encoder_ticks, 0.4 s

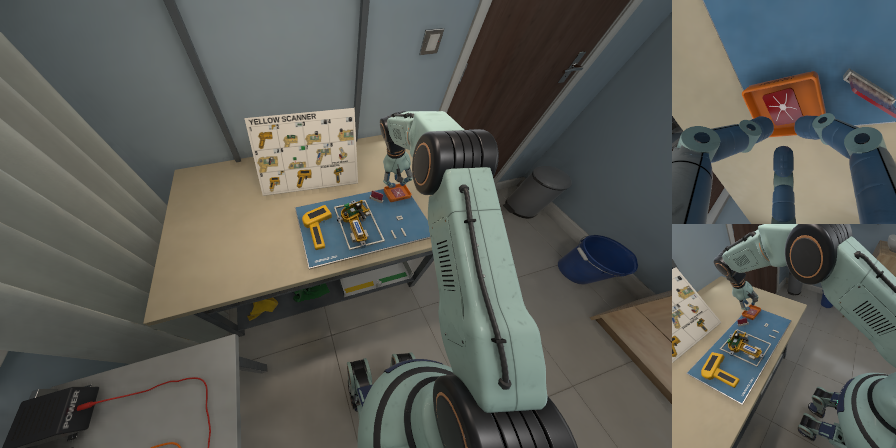R joints 5 52 57 -17 59 -47, 653 -121 900, 6 -27 -96, 63 76 -18, 22, tips 0 -19 146, 17 9 146, -16 9 146. Torso joints 273. Base. Camera 45 201 1512, 58 -8 -81, -13 -99 0
2101,2644,2701,1852,2717,1510,22,0,-19,146,17,9,146,-16,9,146,273,0,0,2048

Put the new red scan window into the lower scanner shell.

2109,2634,2700,2019,2749,1144,22,0,-19,146,17,9,146,-16,9,146,273,0,0,2048
